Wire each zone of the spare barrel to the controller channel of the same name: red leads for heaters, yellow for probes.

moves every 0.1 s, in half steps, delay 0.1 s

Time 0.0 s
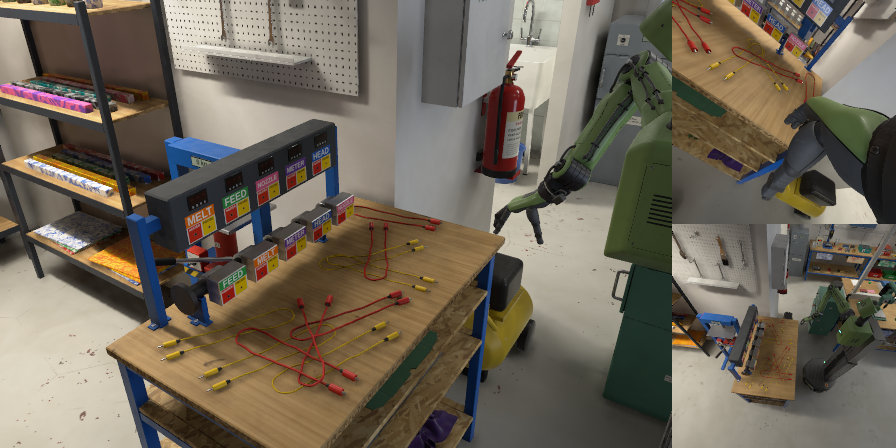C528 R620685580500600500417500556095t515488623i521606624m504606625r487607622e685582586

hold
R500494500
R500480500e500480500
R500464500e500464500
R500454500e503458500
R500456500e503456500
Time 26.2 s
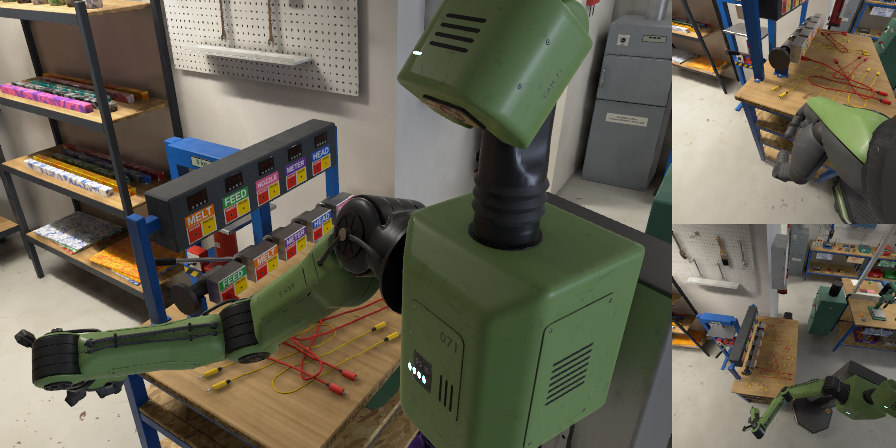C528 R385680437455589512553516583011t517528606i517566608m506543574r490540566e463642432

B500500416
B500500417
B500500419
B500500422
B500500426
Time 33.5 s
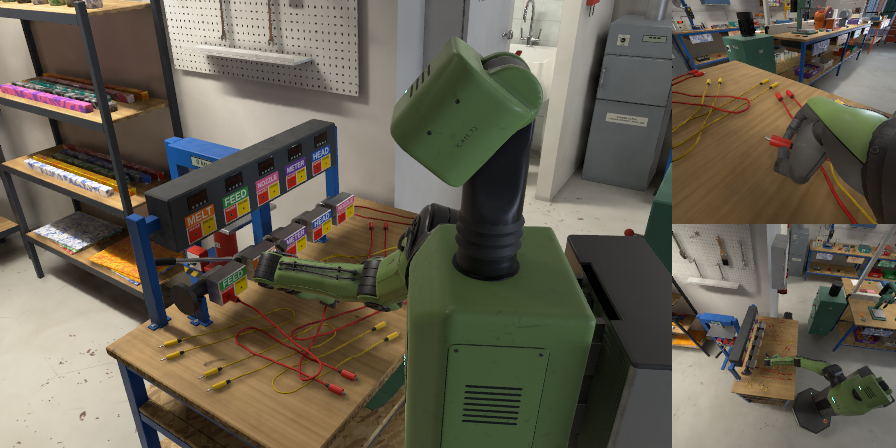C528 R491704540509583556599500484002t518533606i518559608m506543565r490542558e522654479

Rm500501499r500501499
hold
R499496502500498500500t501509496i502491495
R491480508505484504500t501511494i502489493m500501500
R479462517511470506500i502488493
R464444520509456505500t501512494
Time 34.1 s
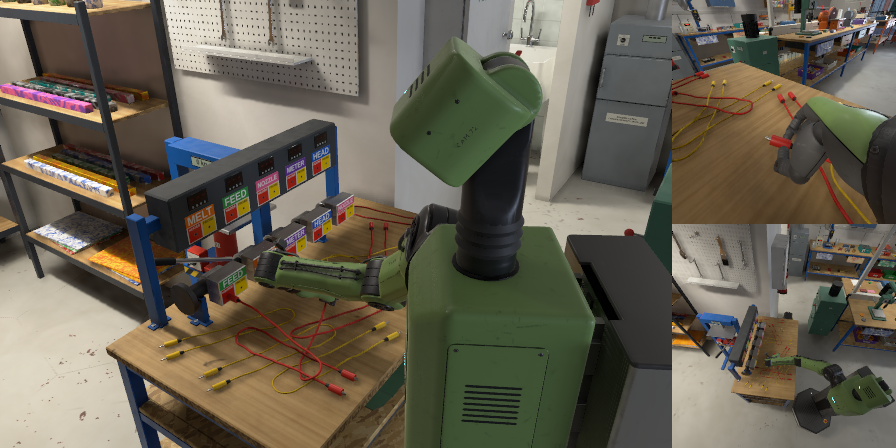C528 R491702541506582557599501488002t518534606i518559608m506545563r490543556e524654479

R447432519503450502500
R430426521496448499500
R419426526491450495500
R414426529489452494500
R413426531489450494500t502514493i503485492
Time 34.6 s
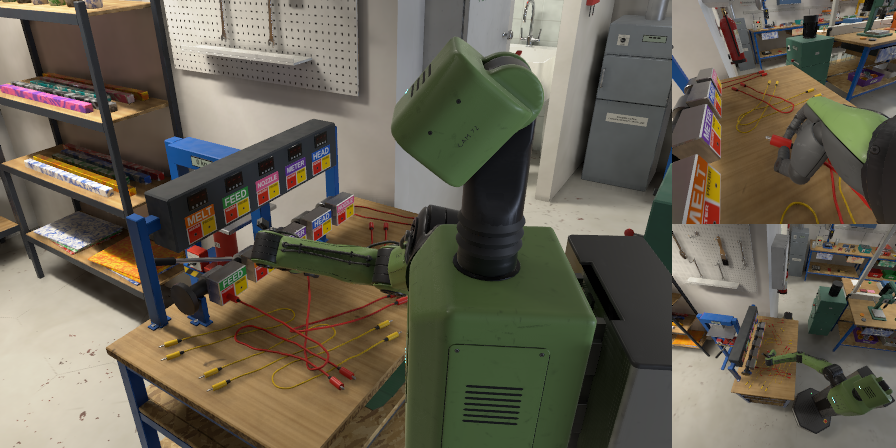C528 R477687545482581556596503527002t517534606i518559608m506545563r490543556e528649485

R413426531494448495500t502517491i504483490
R412426528498446496500t502519490i504481488
R413426526501446496500t503521488i505480486
R415432528501450496500t503523486i505478484
R428456530496470502500t504524485i506477483
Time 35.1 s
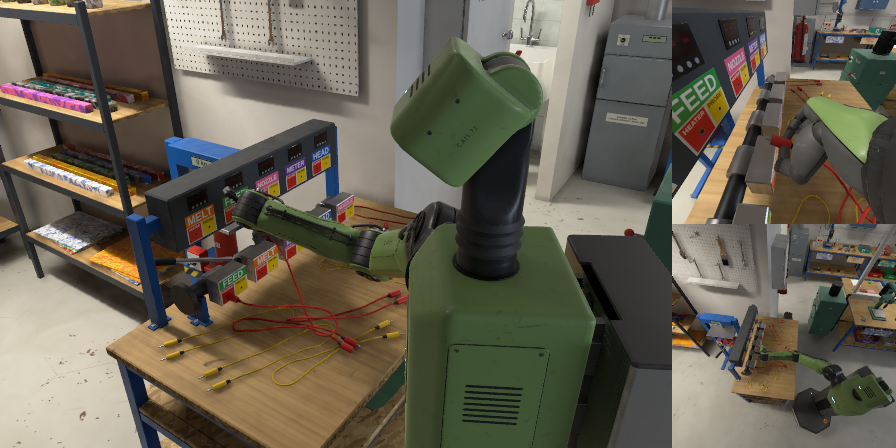C528 R451665553463586536570500571002t517534606i518558608m506545563r490543556e517641487

R447482529491488508500
R468498518492498507500i505477483
R491500505498500503500
Rt504522487i505478485
Rt503518490i504482488m500500499r500501499
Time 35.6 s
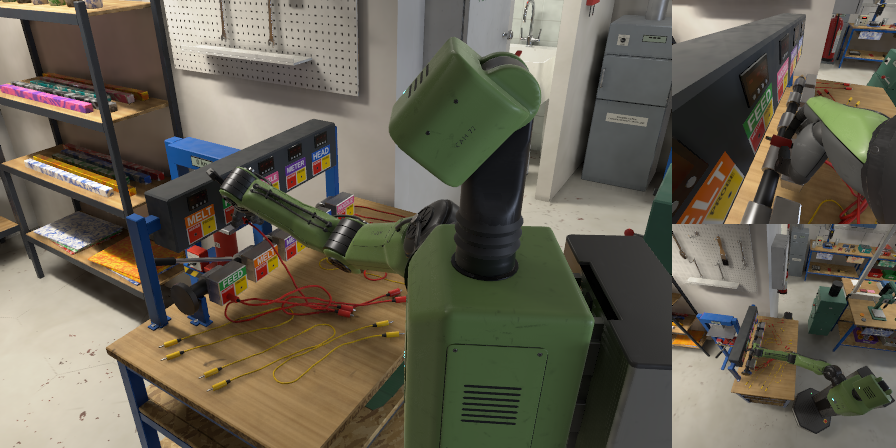C528 R439660558456586526560506580001t517535605i518558608m506545563r490543556e506636486

R500500500t502514493i503485491m500501498r500501498
Rt501511495i502488494r500501499
R498500499
Ri503488493m500499501r500500501
R498500499497502500500
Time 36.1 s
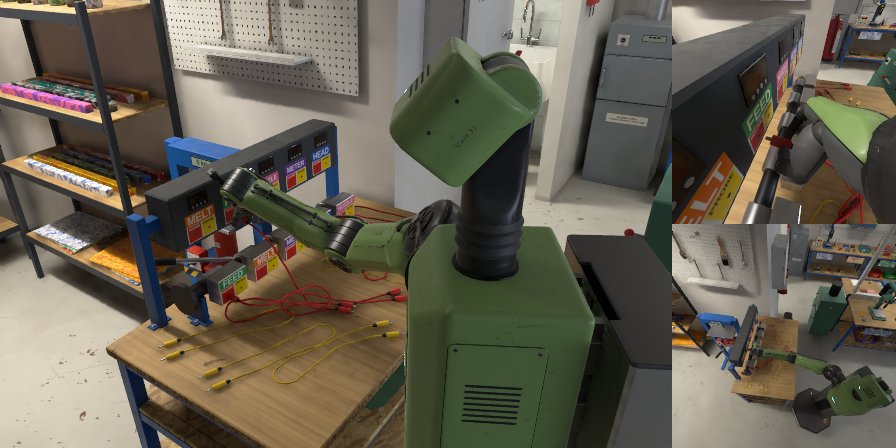C528 R439660558456585527560506580003t517534606i518558609m506546561r490544554e507636486

R493502502493504502500
R491502505492506504500
R492502504
R495500503498502503500t505511495
R495498503
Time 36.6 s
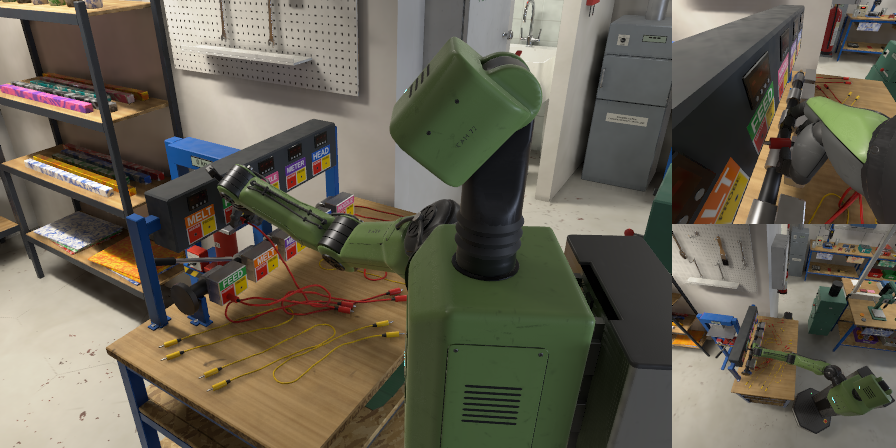C528 R438660559455586524562511578001t515534606i524558608m506545562r490544555e503634486

R493496505496500502500
R491498505496500502500
R489498504
R492494504499498502500t505513493i497487491r500499500
R492490504499500502500t506515492i497484490
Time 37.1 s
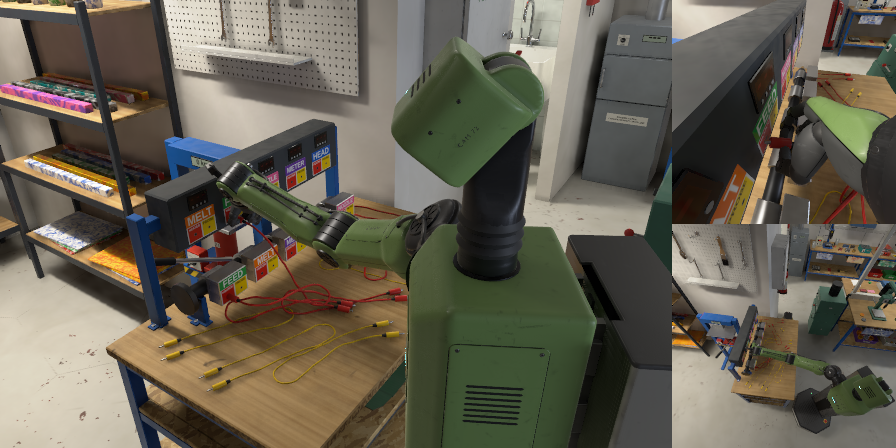C528 R436660560453586522562514577001t516534606i524558608m506545562r490544555e501632486

R489488504499500502500t507518490i499482488
R492490504499500502500t509520488i503481487
Rt510522486i504479485
R492496504t511524484i505477484
Ri505478484
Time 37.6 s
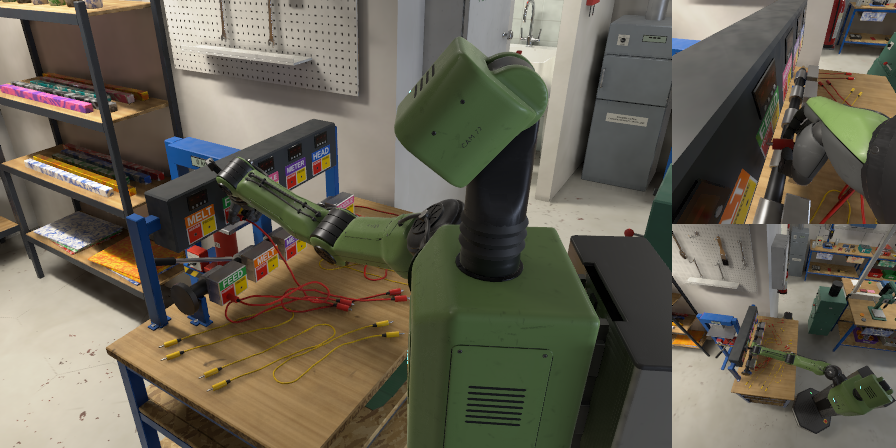C528 R436658561452585521562516577001t513535605i518558608m506545562r490543555e500630486

Ri505478485
R496500502t510524485
R499500502501500498500
R501500498502500497500
R504502495505500497500
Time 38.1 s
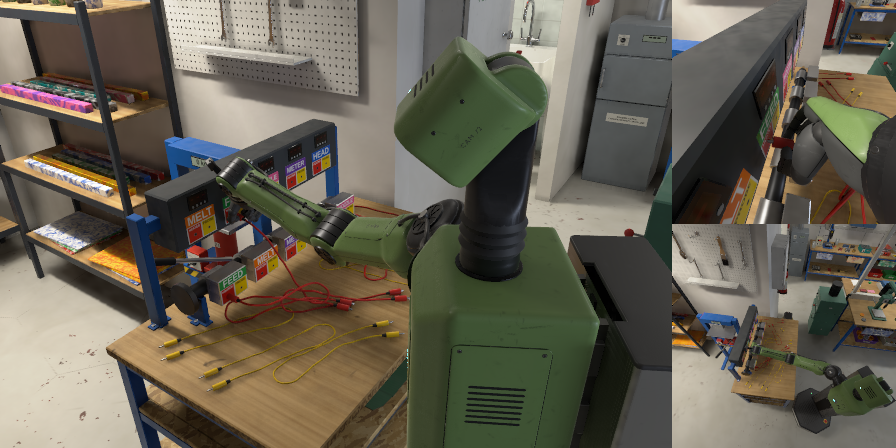C528 R435658560452585521562516577001t514535605i519558608m506545562r490543555e500630486

R507506495505500497500
R511508496
R512506497502500497500
R511506496502500497500t503519489i505480486
Rt501515493i504483489m500501499r500501499
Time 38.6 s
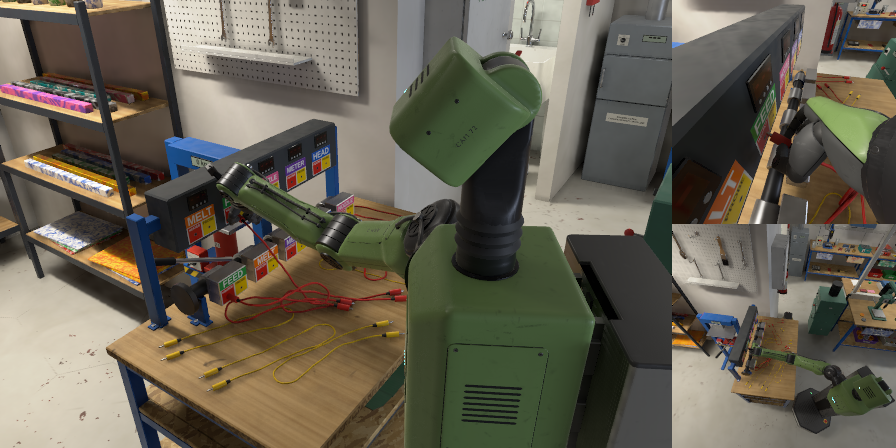C528 R437660559454585524562511578001t522536605i518559609m506545562r490543555e503633486

Rt500510496i503487492
Rt499509496i502488493
Rr500500501
R500500497t500511495i501487492m500499501
hold
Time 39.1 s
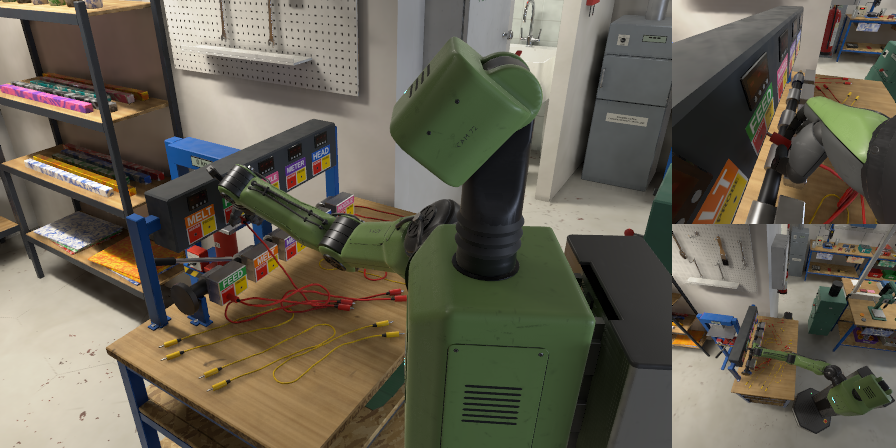C528 R438660559455586525562510578003t521534606i518559609m506546561r490544555e504634486

R500500497499494494500
R501498498501482486500
R503498500502476478500
R504498501502474478500
R503496500501480483500
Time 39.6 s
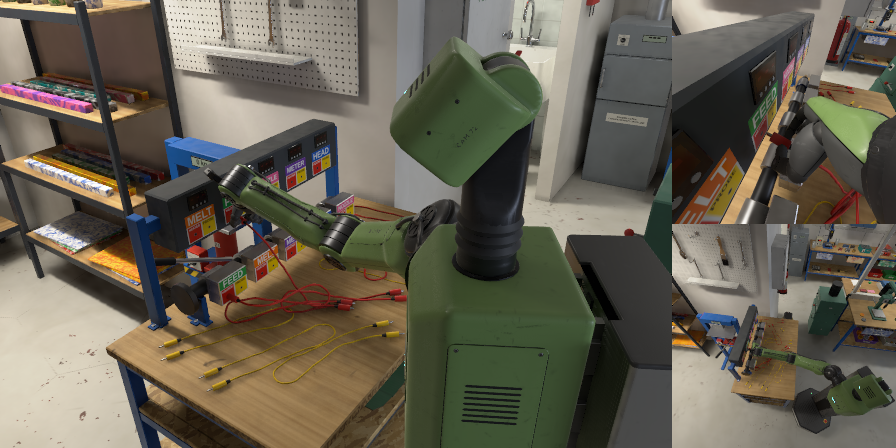C528 R438660559460589521554505584002t521534606i518559609m506545562r490544555e504634486

hold
R498498499
R498500499
hold
Rt499511495
hold
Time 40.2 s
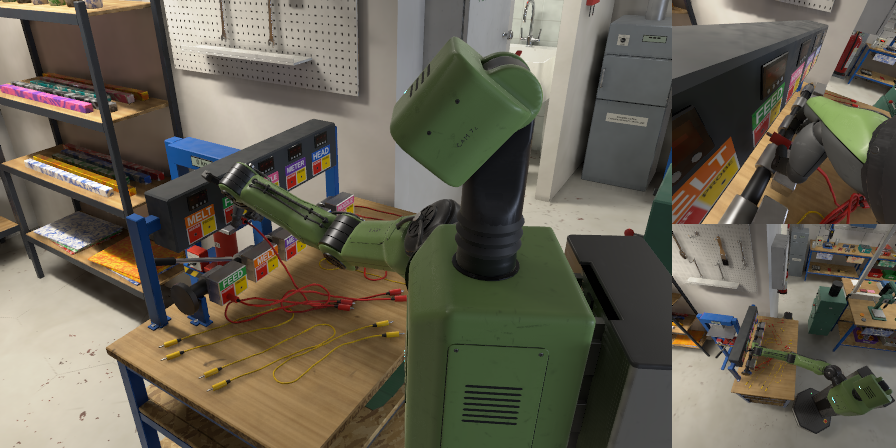C528 R439660559465592518547501588002t521534606i518559609m506545562r490544555e504633486

hold
R498500499
hold
hold
hold
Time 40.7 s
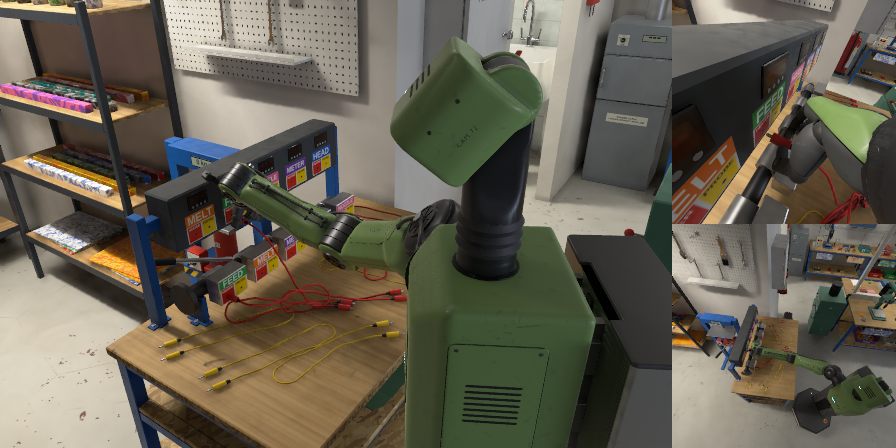C528 R439660559465592518547501588002t520534606i518559609m506545562r490544555e504633486

R499500502501504506500
R498502503501510511500
R498502503
R498502503
R496500505499500502500
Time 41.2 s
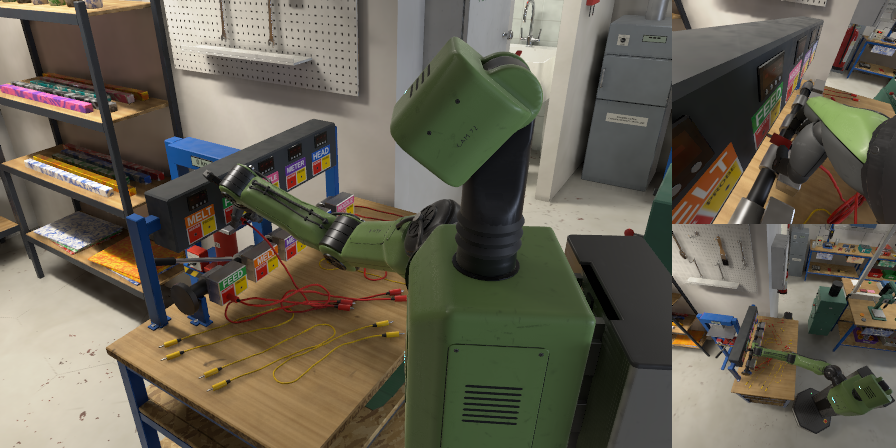C528 R438661559461590520550503586002t520534606i518559609m506545562r490544555e504634486

R493498505498500503500
R492498504496500502500
R492498504496500502500
Rt500511495i503487491
Rt500513494i503485490
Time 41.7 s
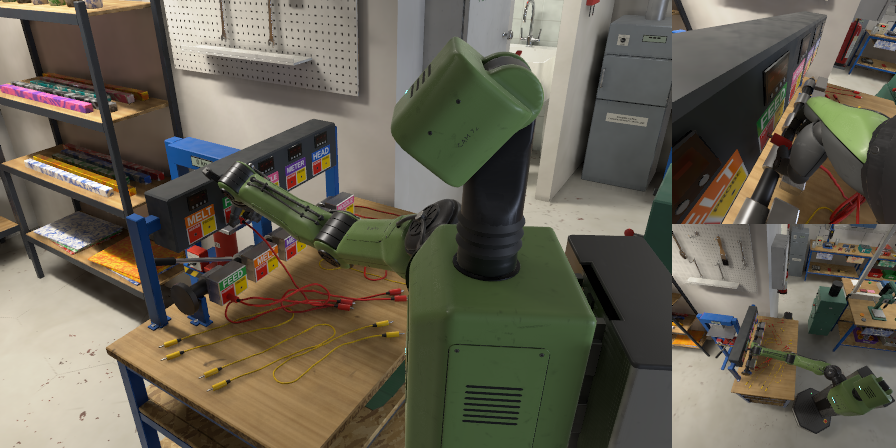C528 R437661560460590517551506586002t519534606i518559609m506545562r490544555e502632486

Rt501516492i504483488
Rt501518490i504481486
Rt502521488i504479484
Rt503523486i506477482
R497498500t503522487i505478483
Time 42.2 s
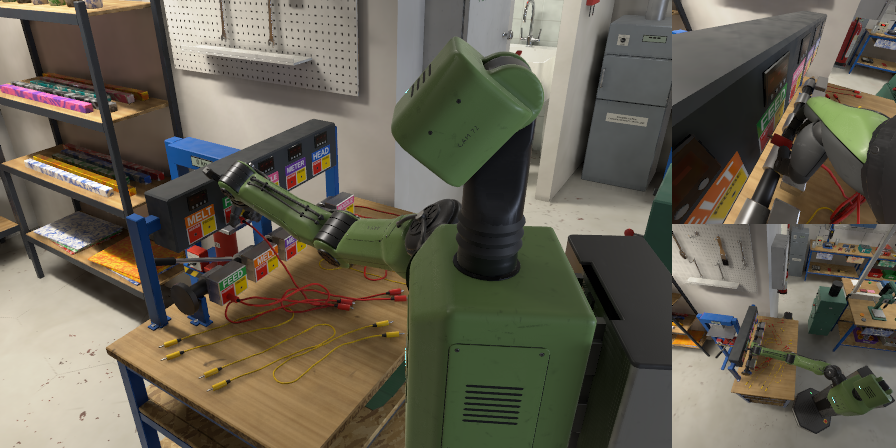C528 R437661561459590517551506586001t518535606i519558608m506545562r490544555e502632486

R494498501499500502500t502521488i505478484
R494496501
R494492501
R493490502t503520489i505479485
R492488501499498502500
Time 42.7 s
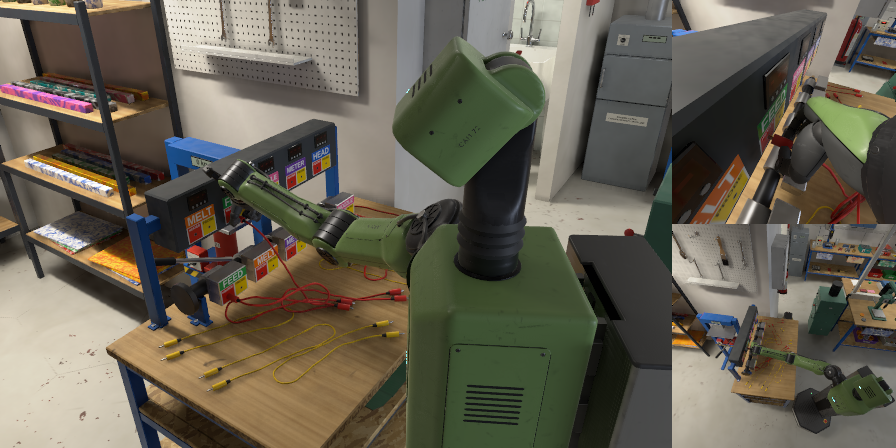C528 R436660561459590517551507586001t517535606i518558608m506545562r490544555e501631486

hold
hold
hold
R488492496
R486488492
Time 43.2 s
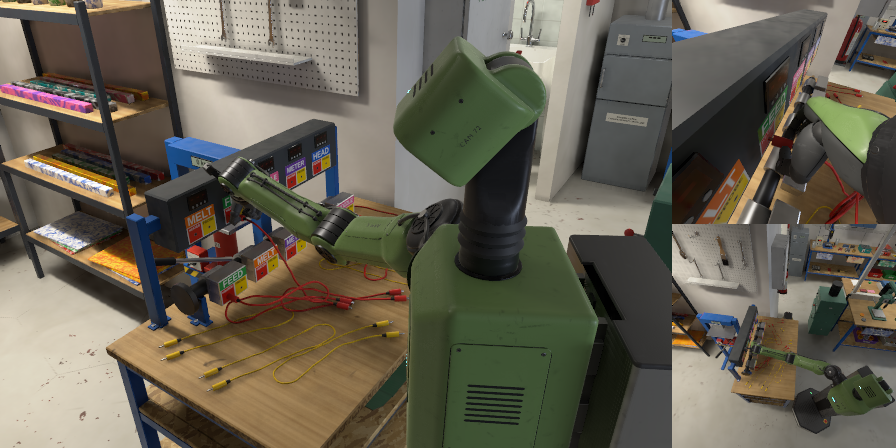C528 R436659561459590516551508586001t516535606i518559608m506545562r490544555e500630486

R486488492
hold
hold
hold
R482492496499498502500
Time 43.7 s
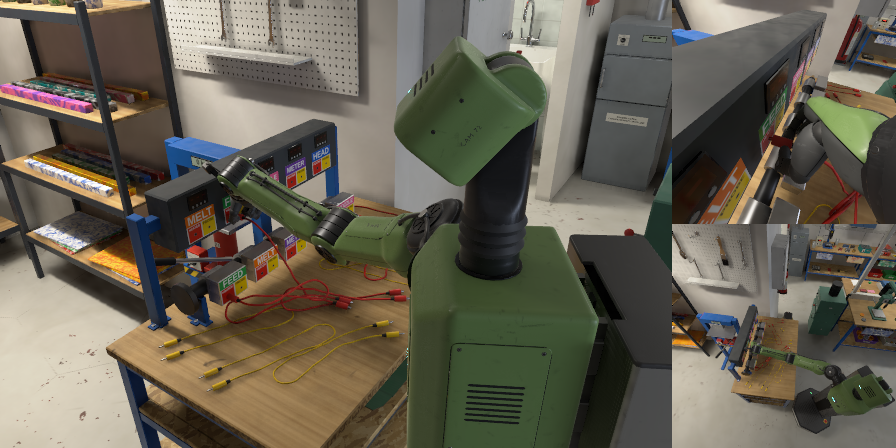C528 R436659561459590516551509585001t517535606i518559608m506545562r490544555e500630486

R478490496498498503500
R475490496496498505500
R474490497t503520488i505479487
R473492499499496504500
R472492501499496504500
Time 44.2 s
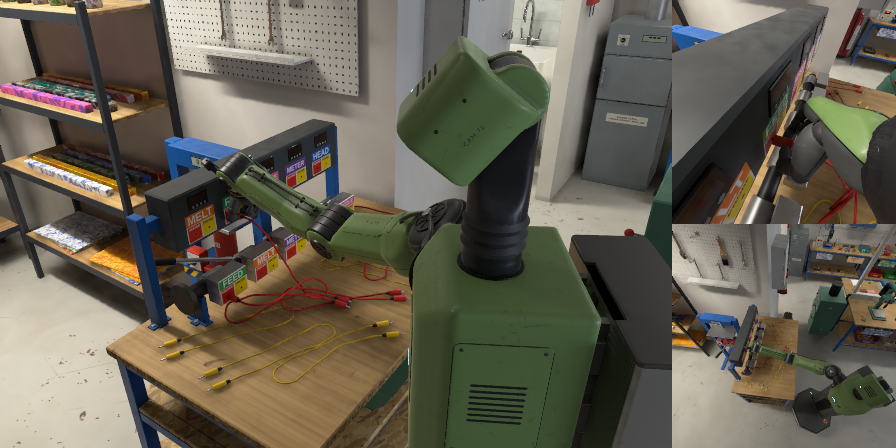C528 R435658561457589513552513585001t516536606i518560609m506545562r490544555e498627486

hold
hold
hold
R474496495500496503500t507522486i506475482
R471496492t507522485i506474481
R469496494500496503500
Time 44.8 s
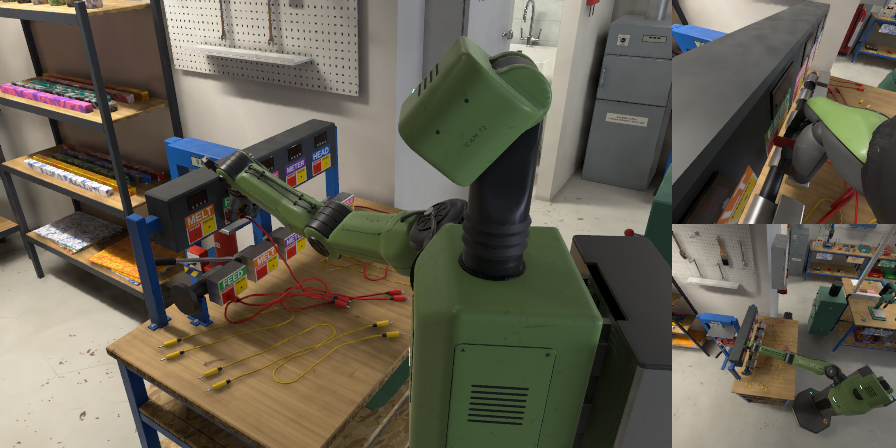C528 R434658561456589512552514584001t514536605i518560609m506545562r490544555e496626485

R474492495500496503500t506522485i506473480
Rt506521486
hold
hold
R488494496507494498500t503511494i503484492
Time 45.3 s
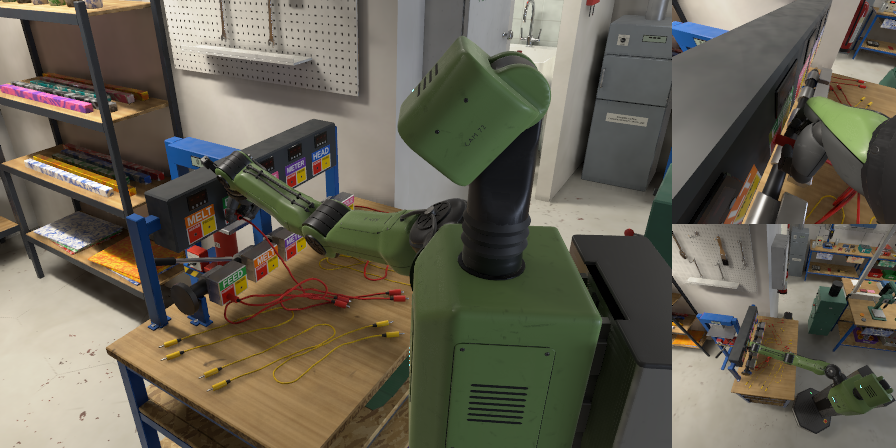C528 R433658561455589511552516584000t514538604i518562609m506545562r490544555e495625485

R498498499511494496500t501500500i500499500
R498498499508496496500t500499500i500501500
R498496499t500497501i500502500
R511480496504500495500t500496500i500501499
R530462491507500491500t500494500i500502498m500499503r500499502
